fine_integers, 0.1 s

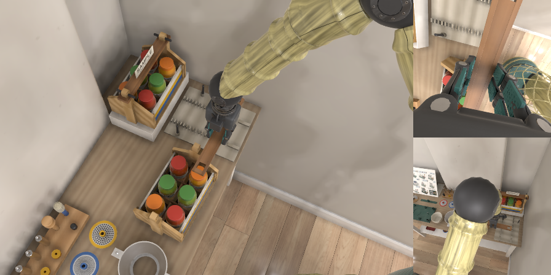R 659 -315 991, 0 0 -100, -100 -1 0, 35. Camera 497 171 2003, 17 -40 -90, -89 -46 4
65922,-31476,99099,-22286,22124,0,3510

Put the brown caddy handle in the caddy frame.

67368,-26450,100458,-22214,22195,10,0
